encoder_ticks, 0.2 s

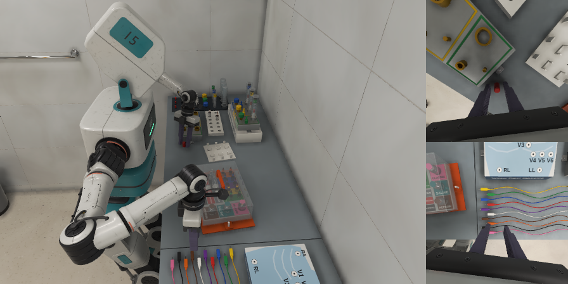R joints 131 84 -117 122 -79 99 -140, 340 -379 168, 0 0 -100, -2 -100 0, 39. L joints 75 101 -94 136 -89 74 -88, 228 347 19, -11 -18 -98, 85 -52 0, 37. Torso joints 341. Base. Camera 398 -1009 994, -1 82 -58, 100 3 2
3541,2999,718,3438,1150,3180,453,39,2898,3196,980,3595,1030,2890,1042,37,341,0,0,2048

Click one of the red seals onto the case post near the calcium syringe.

3541,2999,718,3438,1150,3180,453,39,2899,3196,980,3596,1030,2891,1042,0,341,0,0,2048
